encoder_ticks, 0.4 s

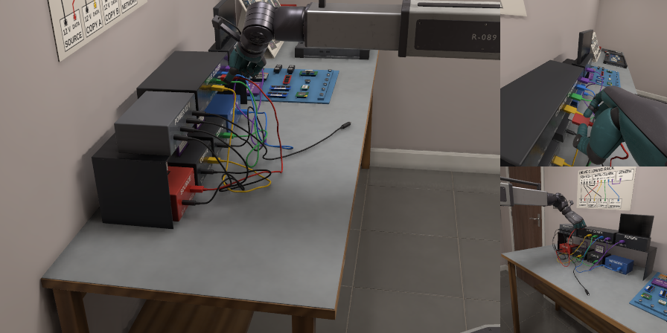R joints -11 91 168 -38 -68 109, 812 38 230, 47 12 -87, 16 -99 -5, 0, tips 17 35 104, 19 60 103, 7 32 69, -8 29 64, -17 31 56. Torso joints 697. Base. Camera 124 1388 777, 38 -80 -46, -91 -41 -4
1927,3079,168,1614,1269,3290,0,17,35,104,19,60,103,7,32,69,-8,29,64,-17,31,56,697,0,0,2048

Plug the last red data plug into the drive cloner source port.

1927,3039,182,1613,1318,3300,0,21,54,92,23,44,92,7,33,70,-9,29,63,-16,31,57,697,0,0,2048
